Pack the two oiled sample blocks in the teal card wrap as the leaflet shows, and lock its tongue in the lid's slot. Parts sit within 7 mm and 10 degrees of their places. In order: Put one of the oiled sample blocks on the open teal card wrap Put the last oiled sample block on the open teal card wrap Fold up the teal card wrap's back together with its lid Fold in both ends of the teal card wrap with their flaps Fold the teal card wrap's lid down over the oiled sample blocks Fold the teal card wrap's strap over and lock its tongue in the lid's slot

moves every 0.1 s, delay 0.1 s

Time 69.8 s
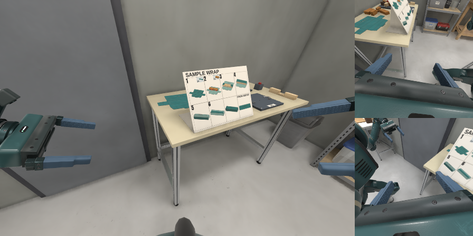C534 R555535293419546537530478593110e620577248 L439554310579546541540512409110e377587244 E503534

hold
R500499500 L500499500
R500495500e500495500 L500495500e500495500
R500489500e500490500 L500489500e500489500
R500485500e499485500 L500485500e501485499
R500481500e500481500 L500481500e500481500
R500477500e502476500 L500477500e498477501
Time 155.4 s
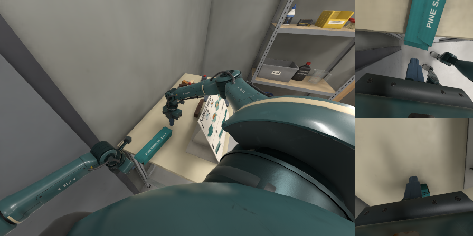C544 R488643385494599491583500444000e543552350 L442644315511598518585500447000e398574243 E458544

R491497485500500500500 L509497514
R492495487 L507494513
R494495491 L506494511
R495496493 L505496508
R497497495 L504498505
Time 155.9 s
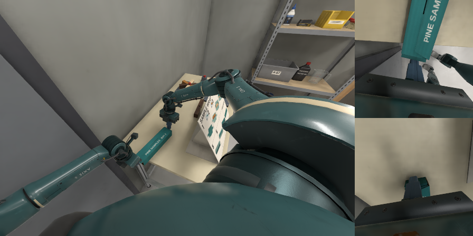C544 R484642378494599491583500444000e543550350 L446642321511598517585500447000e403573249 E458544

R498499496 L502499504
L503499503501500500500
hold
hold
L503499503
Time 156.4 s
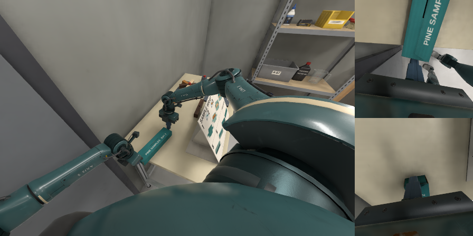C544 R484641378495600492583500444000e543550350 L446642322510598516585500447000e404573249 E458544

R498500498 L502498502
R501498504 L499496495
R506493511499500500540 L494492488501500499540
R511476516500500500540 L489478483501500499540
R511461517500500500540 L489462484500500499540
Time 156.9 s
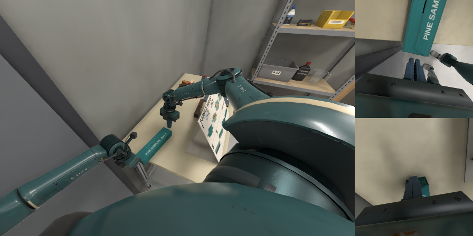C544 R486636382494599492583500444008e545548350 L444637317511598517585500447013e398571245 E458544

R510459515500500500540 L491459485500500500540
R509466513500500500540 L493465487500500500538
R506475509500500500534 L494475491
R503483506 L496484495
R501492503 L498492497
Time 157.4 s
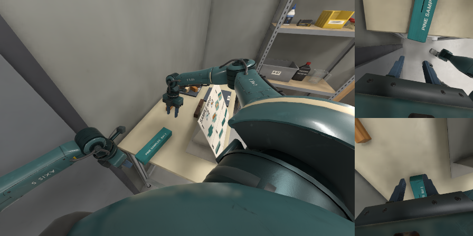C544 R490620388494599492583500444053e550542350 L440620312511598518585500447058e390563241 E458544

hold
L500500500
hold
hold
hold
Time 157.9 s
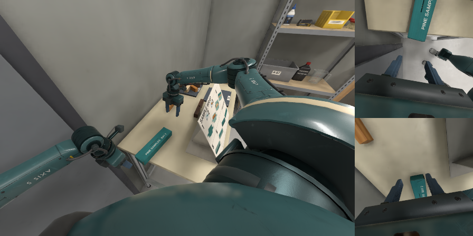C544 R490619388494599491583500444060e550541350 L440620311511598518585500447060e390563241 E458544

hold
hold
hold
hold
